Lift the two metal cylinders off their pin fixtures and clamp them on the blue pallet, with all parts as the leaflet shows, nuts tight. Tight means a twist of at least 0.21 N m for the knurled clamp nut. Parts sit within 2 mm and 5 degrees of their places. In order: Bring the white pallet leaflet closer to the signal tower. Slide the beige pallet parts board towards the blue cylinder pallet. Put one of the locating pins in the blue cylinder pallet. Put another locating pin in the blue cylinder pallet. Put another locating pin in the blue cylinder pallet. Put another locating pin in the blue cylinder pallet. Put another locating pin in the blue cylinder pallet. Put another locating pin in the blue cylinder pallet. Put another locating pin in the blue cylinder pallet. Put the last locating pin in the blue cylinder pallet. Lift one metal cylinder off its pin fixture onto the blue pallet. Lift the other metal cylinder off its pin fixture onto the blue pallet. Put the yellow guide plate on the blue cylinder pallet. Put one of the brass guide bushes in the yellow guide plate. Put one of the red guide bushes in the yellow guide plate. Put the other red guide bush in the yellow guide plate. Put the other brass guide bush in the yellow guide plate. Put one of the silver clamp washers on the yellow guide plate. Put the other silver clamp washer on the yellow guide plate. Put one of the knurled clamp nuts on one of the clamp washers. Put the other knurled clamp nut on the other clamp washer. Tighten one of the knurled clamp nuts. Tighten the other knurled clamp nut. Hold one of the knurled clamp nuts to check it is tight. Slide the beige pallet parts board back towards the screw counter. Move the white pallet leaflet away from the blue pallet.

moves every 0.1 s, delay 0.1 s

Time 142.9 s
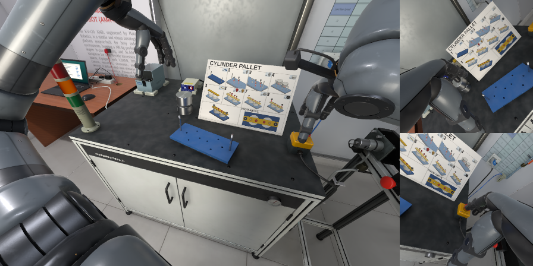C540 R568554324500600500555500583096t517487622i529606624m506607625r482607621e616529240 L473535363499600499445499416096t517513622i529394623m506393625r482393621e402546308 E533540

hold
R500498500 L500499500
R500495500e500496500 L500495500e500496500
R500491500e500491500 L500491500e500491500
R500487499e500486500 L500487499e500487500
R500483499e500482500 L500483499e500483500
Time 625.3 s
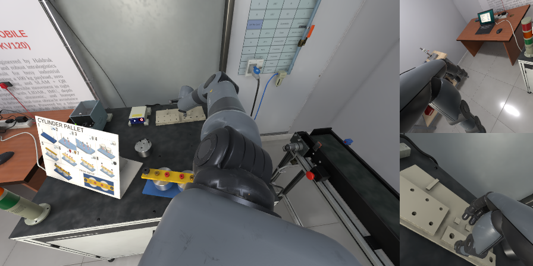C545 R479653453500600500487500599044t516516623i526577624m506576624r487541567e519562358 L380535174501600499593499464096t517513622i529394623m506393625r482393621e448546116 E431545

R500488500e498487500 L500488500e500488500
R500480500e499480500 L500481500e500481500
R500475500e501476500 L501475499e500476500
R500473499e502475500 L501473499e500474501
R500474500e502475500 L500474500e500475501
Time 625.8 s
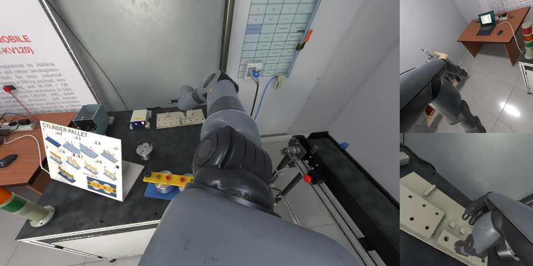C545 R479652453500600501487500599044t516516623i526577624m506576624r487541567e519563358 L380534174501600500593499464096t517513622i529394623m506393625r482393621e448547116 E431545

R501480500e500480500 L500480500e500480500
R500481500e500481500 L500481500e500481500
R500481500e500481500 L500481500e500481500
R500482500e499482500 L500483500e500482500
R500484499e498483500 L500484500e500483500
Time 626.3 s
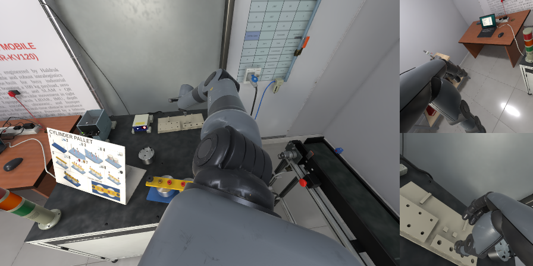C545 R480651453500600500487500599044t516516623i526577624m506576624r487541567e520561358 L380533174501600499593499464096t517513622i529394623m506393625r482393621e448546116 E431545

R500487500e497486500 L500487500e500486499
hold
hold
hold
hold
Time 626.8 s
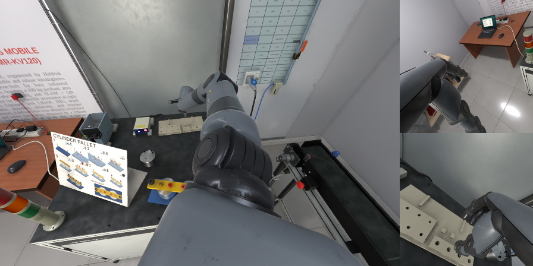C545 R479653453500600500487500599044t516516623i526577624m506576624r487541567e519562358 L380535174501600499593499464096t517513622i529394623m506393625r482393621e448546116 E431545

hold
R497490497t500497500i500503500m500504500
R491481493499501500500
R481477485498502500500
R470478476498503500500
R462480470498504500500
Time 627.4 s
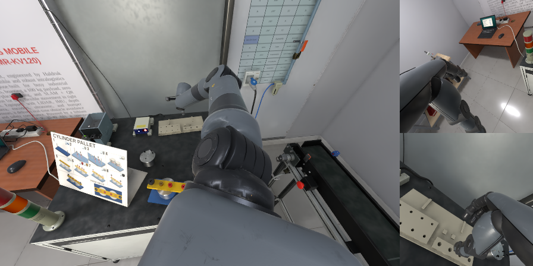C545 R475647450500600499489501599050t516514623i527579624m506580624r487541567e521556358 L379534174501600499593499464096t517513622i529394623m506393625r482393621e447546115 E431545

R460485468497504499500
R458488467497505500500
R458489468497505500500
R458489468496504500500
R458489467496504500500
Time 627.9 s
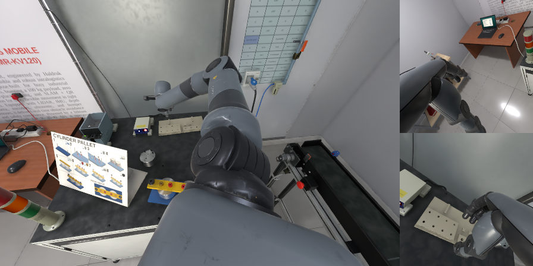C545 R454639433500600495497505600050t516513623i527580624m506580624r487541567e519552358 L380535174501600499593499464096t517513622i529394623m506393625r482393621e448546116 E431545

R459489467497504500500e481500501
R459488467497504500500e479500500
R458488467497504500500e475503500
R458490467497505499500e473506497
R458489468497505500500e472506496
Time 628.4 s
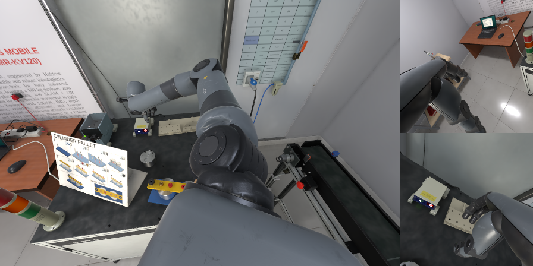C545 R431633415499599489505511599050t516513623i527580624m506580624r487541567e509553358 L380535174501600499593499464096t517513622i529394623m506393625r482393621e448547116 E431545

R458489468497504500500e469506495
R459489467497504500500e468504493
R459489467497505500500
R459488467498505501500
R458489467498504501500
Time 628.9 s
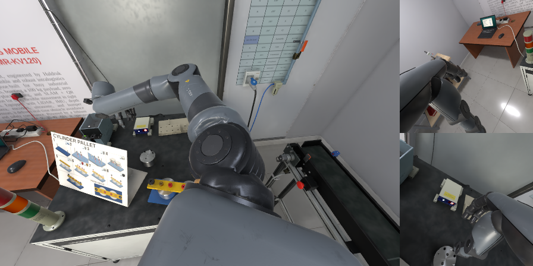C545 R411628399498599484513516598050t516513623i527580624m506580624r487541567e492555355 L380535174501600499593499464096t517513622i529394623m506393625r482393621e448546115 E431545

R458489467497504501500
R459489467497504500500
R459490467498505500500
R460492468498505501500e460499471
R466495473498503501500
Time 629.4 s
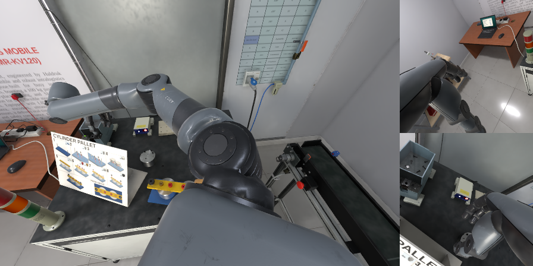C545 R386621379495598479522522595050t516513623i527580624m506580624r487541567e472558344 L380535174501600499593499464096t517513622i529394623m506393625r482393621e448546115 E431545

R474498480499502501500
R484504487499502501500
R492508494
R498506499
R500502500
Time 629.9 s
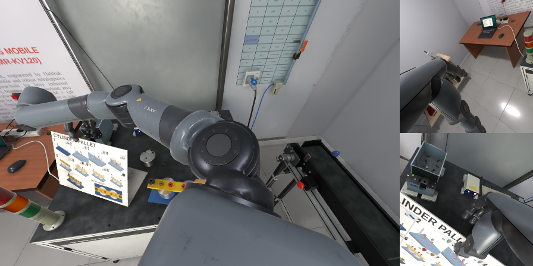C545 R374621370493597476526525593050t516513623i527580624m506580624r487541567e459559333 L380534174501600500593499464096t517513622i529394623m506393625r482393621e448546116 E431545

hold
hold
R500506496
R500514493500501500500
R500521491
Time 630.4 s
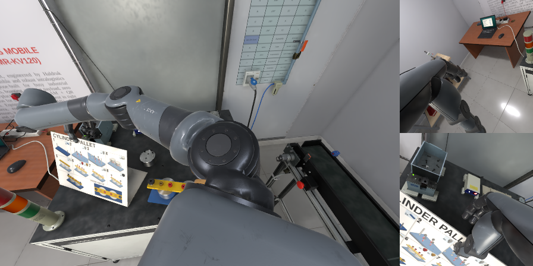C545 R374623369493597476526525593050t516513623i527580624m506580624r487541567e459560332 L380534174501600499593499464096t517513622i529394623m506393625r482393621e448546116 E431545

R500523492500502499500
R499520493
R499516495
R500512496
R500508498
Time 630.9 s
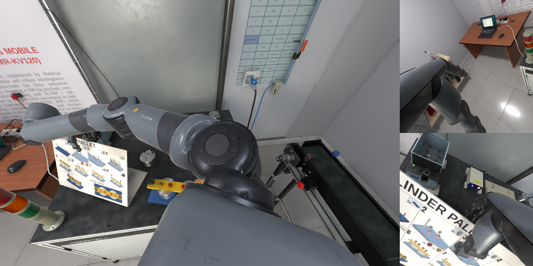C545 R373633365493597476528525593050t516513623i527580624m506580624r487541567e457565328 L380534174501600499593499464096t517513622i529394623m506393625r482393621e448546116 E431545

R500506498
hold
R499505498
Rr500500503
R499505498500500501500t500504500i500498500m500498500
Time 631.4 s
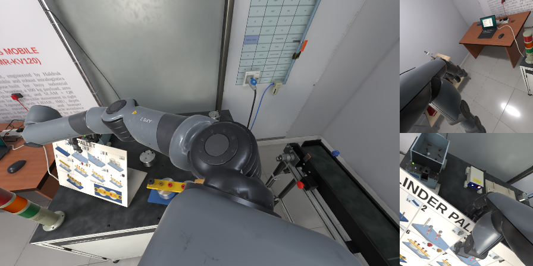C545 R373635365494597476528524593050t516513623i527580624m506580624r487540565e456566327 L379534174501600499593499464096t517513622i529394623m506393625r482393621e447546116 E431545

Rt500506500i500495500m500495500r500500502
hold
Rt500504500i500496500m500496500
Rt500504500i500496500m500496500
Ri500496500m500496500
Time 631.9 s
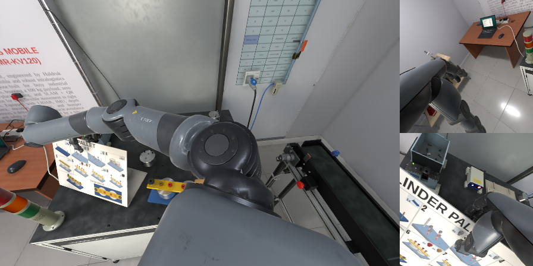C545 R373635365494597477528524593040t516519623i526575624m506576624r487540564e456566328 L379534174501600500593499464096t517513622i529394623m506393625r482393621e447546116 E431545

Rt500503500i500496500m500496500
Rt500504500i500496500m500496500
Ri500497500m500496500
Rt500504500i500496500m500496500
Rt500504500m500496500
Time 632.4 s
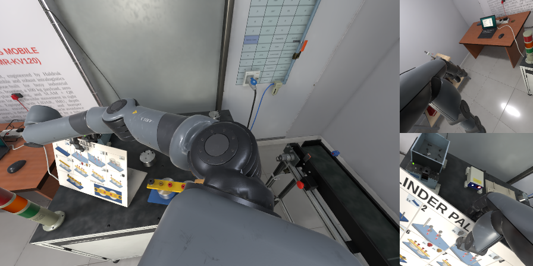C545 R373635365494597477528524593029t517524623i526569624m506569624r487541564e456566328 L379534174501600500593499464096t517513622i529394623m506393625r482393621e447546116 E431545

Rt500504500i500496500m500496500
Rt500504500i500497500m500496500
Rt500504500i500496500m500496500
Rt500504500i500496500m500496500
Rt500504500i500496500m500496500
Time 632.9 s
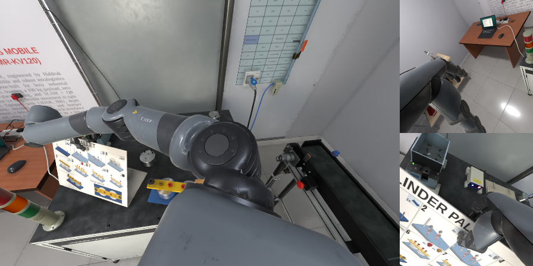C545 R373635365494597477528524593018t517529624i525564624m506563624r487541564e456566328 L379534174501600500593499464096t517513622i529394623m506393625r482393621e447546116 E431545

Rt500504500i500496500m500496500
Rt500504500i500496500m500496500
Rt500499500i500496500m500496500
Rt500499500i500496500m500495500
Ri500496500m500495500
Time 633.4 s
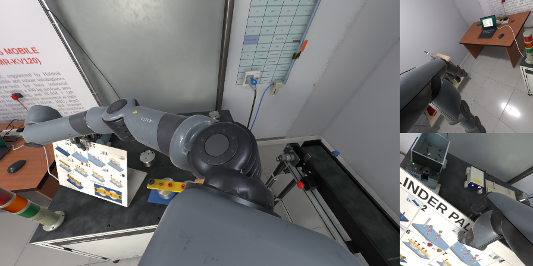C545 R373634365494597476528524593008t517533624i524558624m506557624r487541565e456566328 L379534174501600500593499464096t517513622i529394623m506393625r482393621e447546116 E431545

Ri500496500m500495500
Rt500502500m500499500
Rt501509498i500498499m500498499r500500501
Rt502519494i499493497m500494496r500500499
Rt503527489i499490495m500489494r500500497
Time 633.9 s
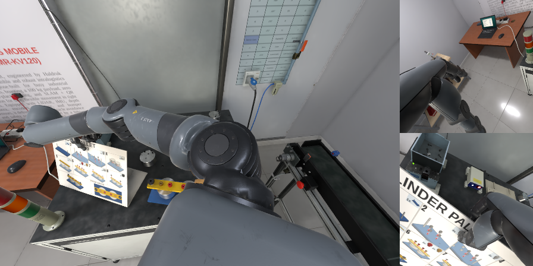C545 R373635365494597476528524593002t517534624i524552624m506552624r487541564e456566328 L379534174501600500593499464096t517513622i529394623m506393625r482393621e447546116 E431545

Rt504527488i499490495r500500497
Rt504527489i499491496m500490495r500500497
Rt504526489r500500497
Rr500501497
R498505497m500490494
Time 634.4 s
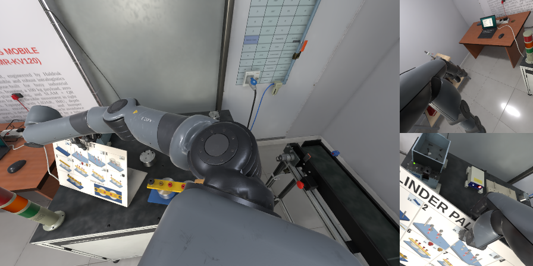C545 R373635365493597476528525593000t516537623i524551623m506551623r487542560e456566328 L379534174501600500593499464096t517513622i529394623m506393625r482393621e447546116 E431545

R498506495r500501498
R497504492
R496502490500500500500
R495499487500499500500
R495494486
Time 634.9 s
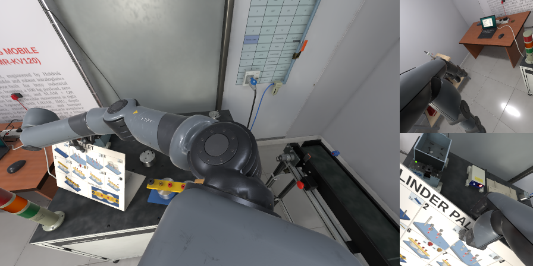C545 R372635361493597476528525593000t516537623i524551623m506551623r486543557e456566328 L380534174501600499593499464096t517513622i529394623m506393625r482393621e447546115 E431545

R495492484500499500500
R495490481500498500500
R495490481e499492499
R496489485500499500500
R497486491500499500500
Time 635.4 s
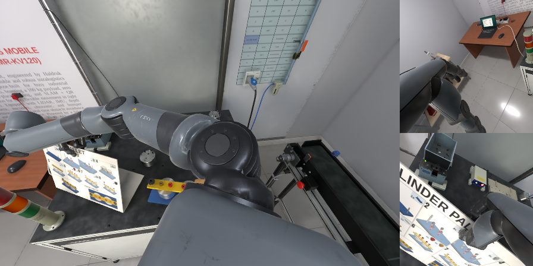C545 R369631352493597476525525594000t517537623i524551623m506551623r486543557e456564328 L380534174501600499593499464096t517513622i529394623m506393625r482393621e448546116 E431545

R498480495500499500500t504524490i499489495m500489494r500500499
R500473498500499500500
R501468500
R501464500
R501461500
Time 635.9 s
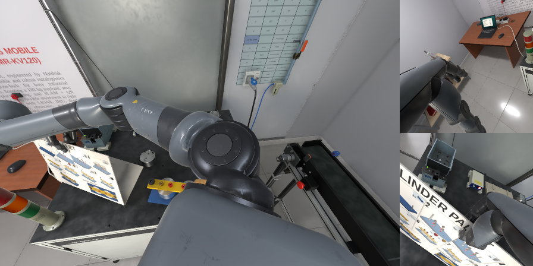C545 R369618350494597477524524594000t517537623i524551623m506550623r486543557e457559330 L380534174501600499593499464096t517513622i529394623m506393625r482393621e448546115 E431545

R500461500
R500462500e499480501
R501467500
R501471500
R502477500
